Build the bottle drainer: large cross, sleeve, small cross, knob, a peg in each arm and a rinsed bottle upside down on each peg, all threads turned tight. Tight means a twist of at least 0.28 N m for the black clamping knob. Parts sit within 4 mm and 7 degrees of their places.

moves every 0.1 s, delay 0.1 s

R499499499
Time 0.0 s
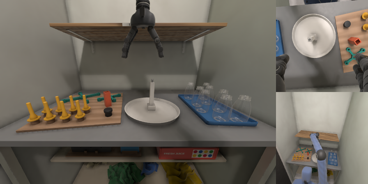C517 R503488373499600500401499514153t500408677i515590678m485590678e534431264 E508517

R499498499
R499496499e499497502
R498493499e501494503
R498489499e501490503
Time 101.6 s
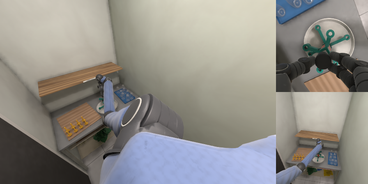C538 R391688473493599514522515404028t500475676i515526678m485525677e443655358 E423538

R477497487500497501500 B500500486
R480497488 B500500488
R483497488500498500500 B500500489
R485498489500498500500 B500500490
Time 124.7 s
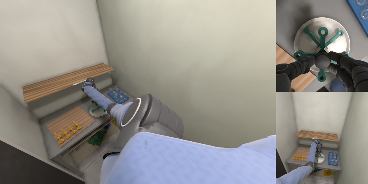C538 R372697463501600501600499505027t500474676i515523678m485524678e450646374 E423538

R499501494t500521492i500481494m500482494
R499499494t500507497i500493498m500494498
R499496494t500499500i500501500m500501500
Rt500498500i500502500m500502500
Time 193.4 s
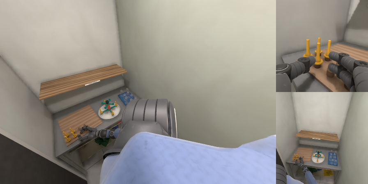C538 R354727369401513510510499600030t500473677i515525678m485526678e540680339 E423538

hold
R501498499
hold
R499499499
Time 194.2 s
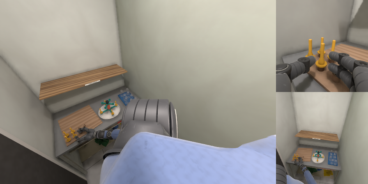C538 R348728367401514508508499600030t500473677i515525678m485526678e535681339 E423538

R480504500
R486502500
R493500499
hold
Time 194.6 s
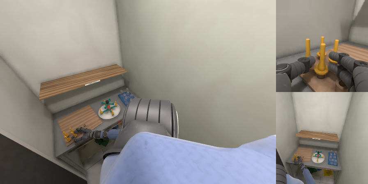C538 R339731368401514508508500600030t500473677i515525678m485526678e526683338 E423538

hold
hold
Rt500505500i500496500m500496500
R499499499i500495500
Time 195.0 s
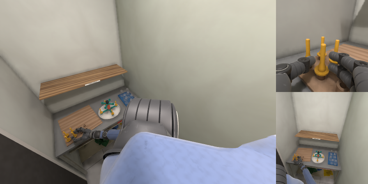C538 R339731368401514508508500600030t500474677i515525678m485526678e525683338 E423538

Rt500506500i500495500m500496500
Rt500506500i500495500m500496500
R501498499t500505500i500495500m500495500
Rt500506500i500495500m500495500
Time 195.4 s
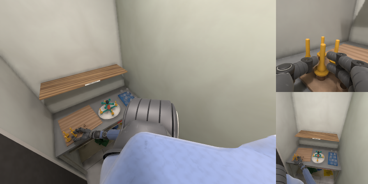C538 R338731368401514508508500600015t500482677i515518678m485521678e525683338 E423538

Rt500505500i500495500m500495500
Rt500500499i500495500m500499500
Rt500502499i500499499m500498499
Rt500510496i500494497m500492497
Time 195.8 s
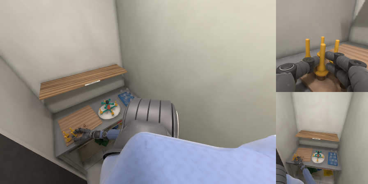C538 R338731368401514508508500600012t500483677i515515679m485520679e525683338 E423538

Rt500518492i500489495m500486495
Rt500522489i500485493m500482493
Rt500521490
Rt500518492i500486495m500485494
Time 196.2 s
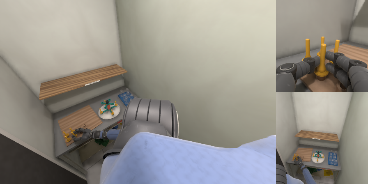C538 R338731368401514508508500600008t500486676i515514677m485519678e525683338 E423538

R501497499t500514494i500490496m500488495
R502489499
R503480501m500488496
R510476512e512491515
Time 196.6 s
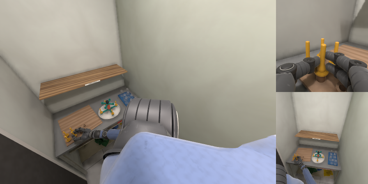C538 R339727368401514508508500600009t500486676i515514678m485519678e527683339 E423538

R518475524e518487522
R525477536t500515494i500488496m500487496e522484525
R530481543501500500500t500514494i500489496m500488496e523482525
R531480546e524479526
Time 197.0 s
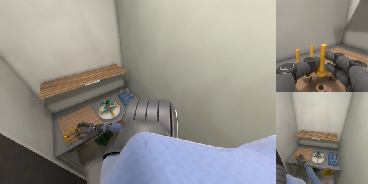C538 R347718381401514508508500600009t500486676i515514678m485518678e533678346 E423538

R532478546e525478526
R532476545e524477525
R532475543t500516493i500488495m500487495e523476524
R531473543t500515494i500489496m500488496e523475524
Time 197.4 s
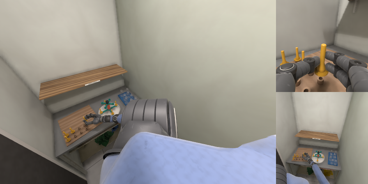C538 R361709401401514508508500600009t500486676i515514678m485518678e545669357 E423538

R531472543e522474523
R531471543e521474522
R531470543e520473521
R530470543500500500500t500516493i500487495m500486495
